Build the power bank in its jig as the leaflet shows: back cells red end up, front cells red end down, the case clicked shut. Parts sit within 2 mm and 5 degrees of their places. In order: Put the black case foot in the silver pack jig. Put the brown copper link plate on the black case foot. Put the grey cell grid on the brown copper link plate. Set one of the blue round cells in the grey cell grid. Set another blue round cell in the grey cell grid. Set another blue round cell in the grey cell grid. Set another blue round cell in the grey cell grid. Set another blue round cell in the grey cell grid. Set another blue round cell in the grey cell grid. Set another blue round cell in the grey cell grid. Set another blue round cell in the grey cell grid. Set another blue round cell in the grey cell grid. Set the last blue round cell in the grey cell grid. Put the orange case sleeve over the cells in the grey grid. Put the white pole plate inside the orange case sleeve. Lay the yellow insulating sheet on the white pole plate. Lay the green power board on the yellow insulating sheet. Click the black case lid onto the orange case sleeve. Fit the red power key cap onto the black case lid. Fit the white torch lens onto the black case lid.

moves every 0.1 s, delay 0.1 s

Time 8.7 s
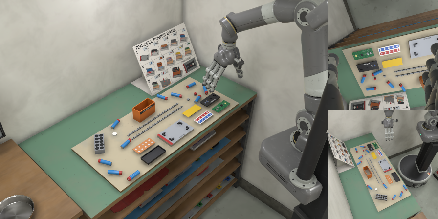C539 R568744603500600500413500452153t500408676i530590678m500590678r470590678e622630533

hold
Ri500503499r500503499
Ri500513494r500513494
Ri500520490r500520490
Ri500527483r500527483
Ri500521485r500521485
Ri500514489r500514489
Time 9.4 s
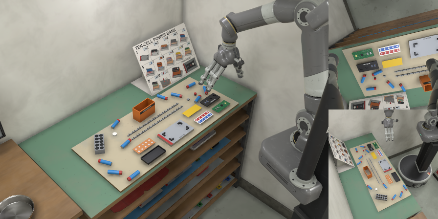C539 R568744603500600500413500452153t500407676i530614665m500590678r470614665e622630533

Ri500507494r500507494
hold
Rt500501500m500499500
R498497494500498500500t500509500m500491500
R494494484500494500500t500512500m500488500
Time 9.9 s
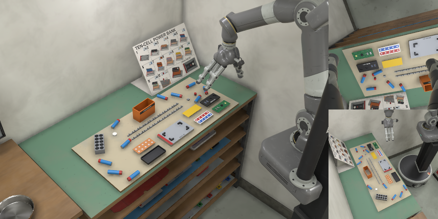C539 R568744602500600500413500451153t500408676i530624657m500589678r470624657e622630533

R489493470500490500500t500511499m500489499
R484496457500489500500t500509499m500490499
R481500449500489500500t500507500m500489500
R480503446500489500500t500507500m500488500
R479506445500490500500t500507500m500488500
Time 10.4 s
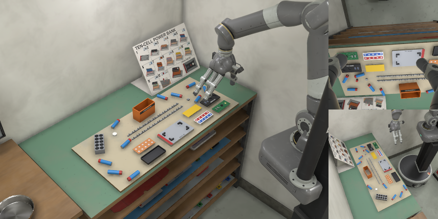C539 R561742581500600501423500436123t500424676i530624657m500570678r470624657e624627523

R479507445499490500500t500507500m500488500
R480509445499490500500t500508500m500488500
R480510445499490500500t500508500m500488500
R480512445499491500500t500509500m500488497
R480514446499491500500t500509499m500488491
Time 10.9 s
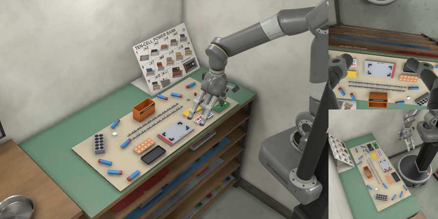C539 R550747551500600500437501422094t500434676i530624657m500551678r470624657e625626514

R481517449499490500500t500510500m500487486
R482521453499490501500t500510500m500495493
R486522463499493501500t500510500m500496493
R491520477500496501500t500510496m500498495
R496514489t500512490m500498496
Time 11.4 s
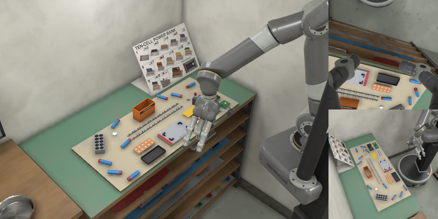C539 R541758526501600500450501413065t500448676i530625657m500536664r470624657e618627515

R499506497499499501500t500512485
Rt500511492i500499501m500496498r500499501
Rt500511500i500494505m500484494r500494505
Rt500499500i500501500m500501500r500501500
Rt500499496m500503501 B504500502
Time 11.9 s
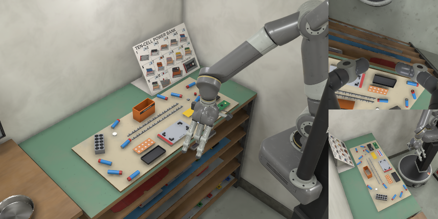C539 R540760524500600500451500413038t500466665i530622659m500527658r470622659e616628516

Rt500497494m500509503 B514500507
R500500501 B528500513
Rt500498499 B541501519
B550501524
B556501526
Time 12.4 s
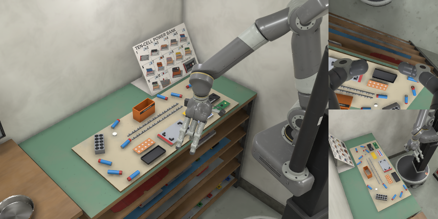C539 R532760531499600500455500411049t500463659i530625657m500535661r470625657e609628524

B559502528
R500500500 B560502529
B556501525
B548501521
B537501518
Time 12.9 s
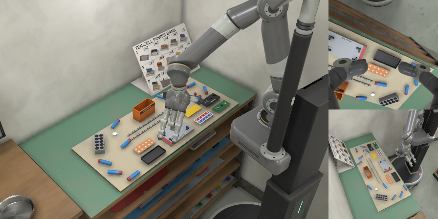C539 R511760546500600500464500407049t500463659i530625657m500535661r470625657e589628547

B524500512
B511500504
hold
hold
R500500500
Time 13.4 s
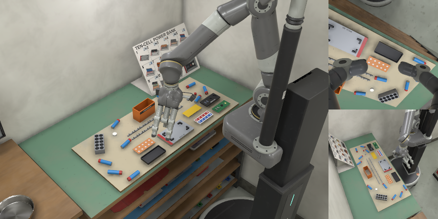C539 R506760550500600500467500406049t500463659i530625657m500535661r470625657e581628555

hold
hold
hold
R498499500500491500500
R493500500500481500500
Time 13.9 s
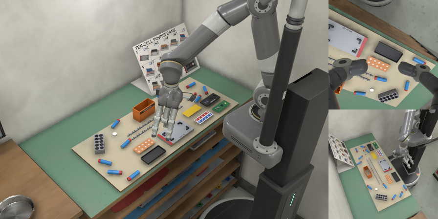C539 R505760550500600500469500405049t500463659i530625657m500535661r470625657e582628555

R486510500500472500500
R480523500500465500500
R475536500500462500500
R474545500500462500500
R477551499500465501500
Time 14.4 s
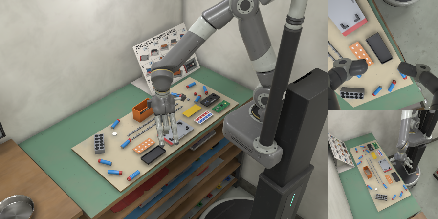C539 R496772550501600500529499404049t500463659i530625657m500535661r470625657e568633563

R479553499500469501500
R484552499500475501500
R489549499500481502500
R494539499500490502500
R497527500
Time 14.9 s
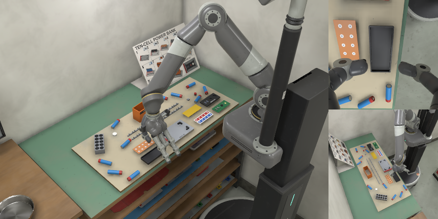C539 R486800549501600499571499430049t500463659i530625657m500535661r470625657e544651572

R500514500501500501500
R501504501
hold
hold
R499507500
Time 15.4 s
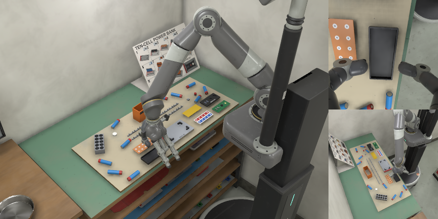C539 R486805549500600500572500430049t500463659i530625657m500535661r470625657e539656572

R499513500
R500514500
R500512500
R500509500
R500506500t500504499m500496499
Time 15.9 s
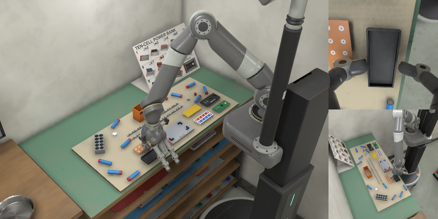C539 R486811549500600500571500430049t500463659i530625657m500535661r470625657e536659571

Rt500507499m500493499
Rt500502499i500498502m500497499r500498501
R500500500t500501499i500494505m500497499r500494505
Rt500501499i500493506r500493506
R500500501t500503498i500493506m500496498
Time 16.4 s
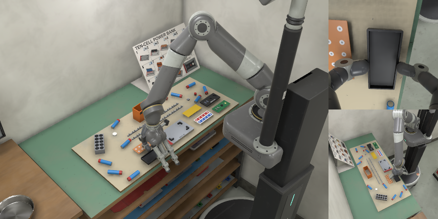C539 R486812549500600500572500430044t500465658i530621660m500532660r470621660e535660571

R501497501i500493505r500493505
R503487504499500500500r500493505
R507477510t500505499i500496503m500493498r500493505
R518476527499500500500t500506499i500494504m500492498r500493504
R529480542498500499500t500506498i500493505m500491497r500493504
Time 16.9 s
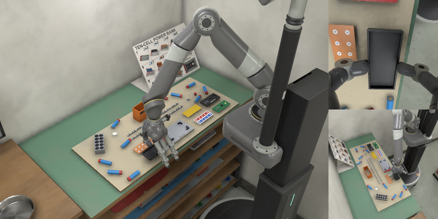C539 R488806552500600500572500430044t500465658i530613666m500532660r470611667e539656573

R535486550t500507498i500494504m500490497r500493504
R537492553498500498500i500494503m500489496r500494504
R537499551498500498500t500507497i500495503m500488495r500494504
R534504548498501499500i500495503r500493504e525498525
R526509536i500494503r500494503
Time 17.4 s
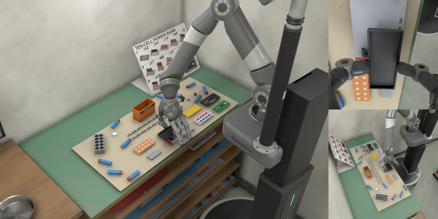C539 R507801580502600496572496430044t500466658i530603672m500533661r470601673e557649589

R516512523499500499500
R508509510
R502503503i500496501r500498501
hold
hold
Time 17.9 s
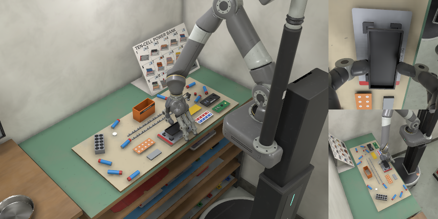C539 R513805589502600494571494430044t500466658i530596676m500533661r470596676e562650596

R498503501499500499500
R496506501497500498500
R497507501
R499506500
R500504499
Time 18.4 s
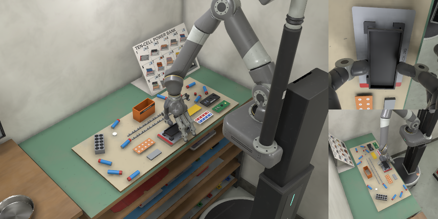C539 R512807589504600492571491430044t500466658i530594676m500533661r470595676e560653599

R500503500
R500501502
R501500503501500500500
R501501502503500501500
R501503499505500502500
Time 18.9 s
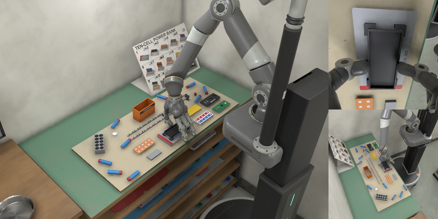C539 R512808590504600493571492430044t500466658i530594676m500533661r470595676e559654599

R500503498505500502500
R500503498504500501500
R500503500
R500504500t500506498m500491497
Rt500502499m500497499
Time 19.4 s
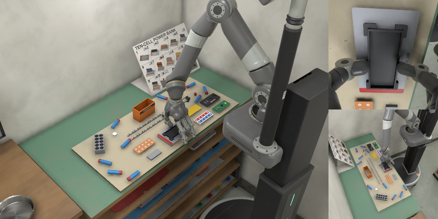C539 R512810589502600499571498430044t500466658i530594676m500533661r470595676e555653593

Rt500499500m500501500
Rt500497500m500502500
Rt500496500m500504502
Rt500496501i500506498m500503501r500505497
Rt500498501i500515492r500517491
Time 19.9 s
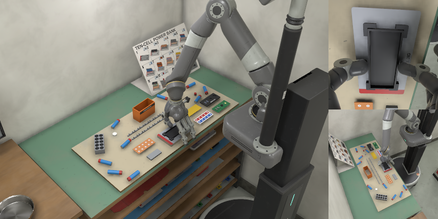C539 R512811589502600499571498430049t500463658i530595676m500535662r470595676e555653593

Ri500517491r500517490
Ri500516490r500516490
Ri500514490m500499500r500513490
Ri500512491r500511491
R500498500r500508494
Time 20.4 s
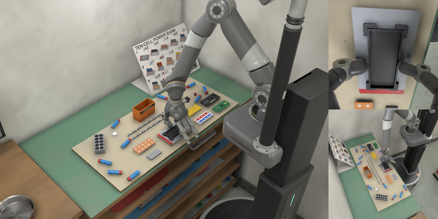C539 R512811589502600499571498430051t500462659i530618662m500536662r470619662e555653593

R497489498i500504496
R491481494t500503498m500497498
R475481484500500501500t500502499m500497499r500500501
R458486474t500503499m500498499r500501500
R448492468t500502499i500504496m500497499r500499501
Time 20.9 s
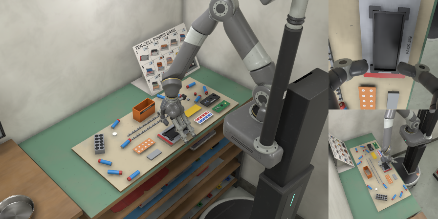C539 R505803584501600500571499430046t500464658i530619662m500533660r470625657e557650590

R447498467i500505495m500500499r500500499
R450503469500500501500t500500501i500505496m500497499r500499500
R454507471t500500501i500506495m500501500r500501499
R465511478i500503497
R478513487501500501500i500503497
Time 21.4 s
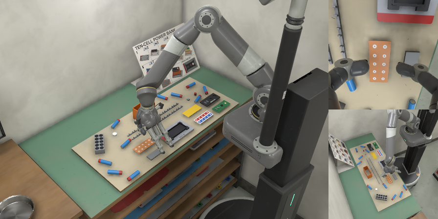C539 R478804567501600499571499430043t500465658i530622659m500531660r470624657e541659583

R491508495i500502498
R498502499
hold
hold
hold
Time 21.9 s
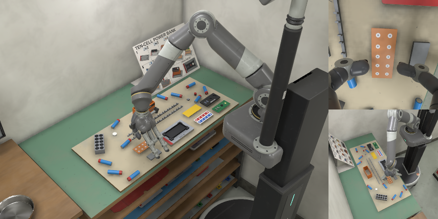C539 R474807565500600500571500430044t500465658i530624657m500532660r470625657e536663581

R500506500
R501513500
R501515500
R500513500
R500510500
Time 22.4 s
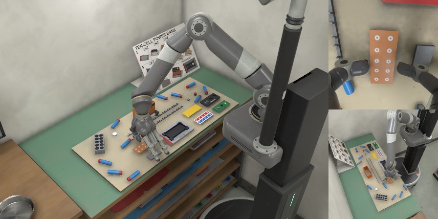C539 R474812565500600500571500430044t500465658i530624657m500532660r470625657e534666581

R500506500
hold
hold
Rt500506499m500496500
Rt500507499m500489500
Rt500506500
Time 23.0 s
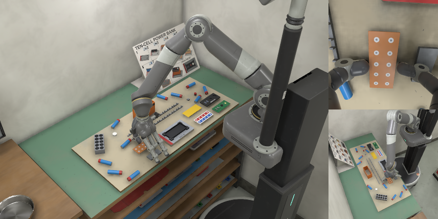C539 R474815565500600500571500430043t500466658i530624657m500532660r470625657e533668581

Rt500499500m500500501
Rt500501499i500498502m500498498r500498502
Rt500503498i500493506m500497497r500493506
Rr500493506
Rt500504499i500492506m500495499r500492506
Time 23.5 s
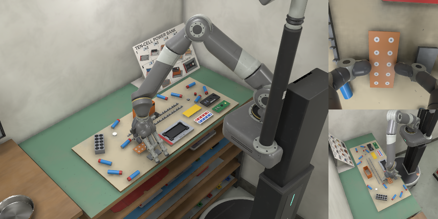C539 R474815565500600500571500430036t500469658i530622659m500528660r470623659e533668581

Ri500492506r500492506
R500499500i500492506r500492506
R501497501i500492505r500492505
R502490501t500503499m500494498r500493505
R505482503499500500500i500496502r500494503
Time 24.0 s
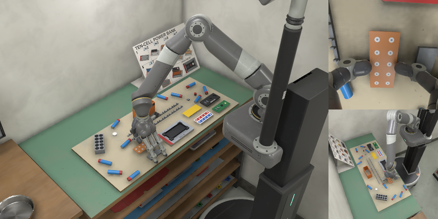C539 R474814565500600500571500430036t500469658i530610669m500528660r470610668e533667581

R517478510i500495503r500495503
R530478518498500500500e528476510
R538482523
R542488526498500499500
R544494526497500499500
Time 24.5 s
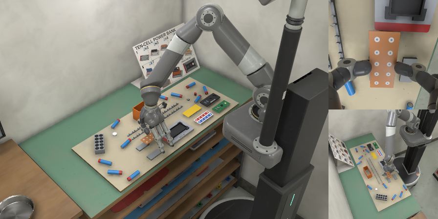C539 R485804572499600498571499430036t500469658i530603673m500528660r470603672e545656585

R543498526
R542501525498500499500
R538505523
R528509517499500499500
R517511510499500499500
